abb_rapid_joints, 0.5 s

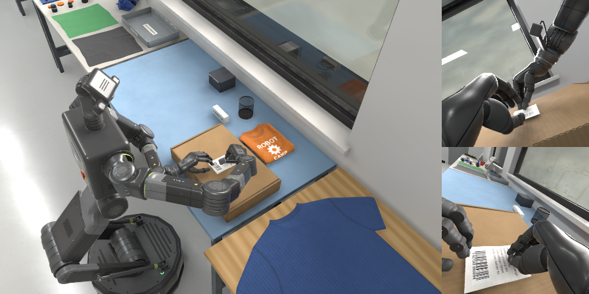R joints 101 52 -122 89 -13 36 109, 501 -156 92, -10 43 -90, 50 80 33, 0, tips 15 41 124, 21 51 126, 4 50 125, -12 51 121, -27 53 109. L joints 42 -2 -92 102 -57 -92 91, 399 -161 108, 83 -24 -51, -54 -8 -84, 18, tips 15 -30 124, 21 -63 125, 4 -63 125, -12 -64 122, -27 -66 109. Torso joints 262. Base. Camera -129 -1085 1385, 36 57 -74, 85 -53 1
T_ROB_R: MoveAbsJ [101.3,51.6,-121.6,89.0,-13.0,35.6,109.4], vmax, fine, tool0;
T_ROB_R: g_MoveTo 0.0;
T_ROB_R: Set_thumb [14.8,41.2,124.0];
T_ROB_R: Set_index [21.4,51.1,125.8];
T_ROB_R: Set_middle [4.2,49.8,125.3];
T_ROB_R: Set_ring [-11.8,50.6,121.2];
T_ROB_R: Set_little [-27.3,53.4,109.5];
T_ROB_L: MoveAbsJ [41.7,-2.2,-92.4,102.4,-57.2,-91.7,91.0], vmax, fine, tool0;
T_ROB_L: g_MoveTo 17.8;
T_ROB_L: Set_thumb [15.1,-30.4,124.1];
T_ROB_L: Set_index [20.9,-63.0,125.4];
T_ROB_L: Set_middle [3.6,-63.3,125.2];
T_ROB_L: Set_ring [-12.1,-63.8,121.5];
T_ROB_L: Set_little [-27.2,-65.6,109.0];
Set_torso [261.6];
Set_base [0.0,0.0,0.0];

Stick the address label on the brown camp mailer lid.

T_ROB_R: MoveAbsJ [104.0,53.1,-123.0,91.9,-14.0,35.3,111.6], vmax, fine, tool0;
T_ROB_R: g_MoveTo 0.2;
T_ROB_R: Set_thumb [15.7,44.3,123.0];
T_ROB_R: Set_index [20.7,47.6,124.7];
T_ROB_R: Set_middle [4.2,49.3,125.1];
T_ROB_R: Set_ring [-12.1,51.9,121.9];
T_ROB_R: Set_little [-27.4,53.7,109.4];
T_ROB_L: MoveAbsJ [42.0,1.2,-91.5,108.7,-56.9,-92.6,88.2], vmax, fine, tool0;
T_ROB_L: g_MoveTo 23.8;
T_ROB_L: Set_thumb [15.0,-27.4,124.1];
T_ROB_L: Set_index [20.9,-66.0,125.4];
T_ROB_L: Set_middle [3.6,-66.3,125.2];
T_ROB_L: Set_ring [-12.1,-66.8,121.6];
T_ROB_L: Set_little [-27.2,-69.8,109.0];
Set_base [0.0,-0.2,0.0];
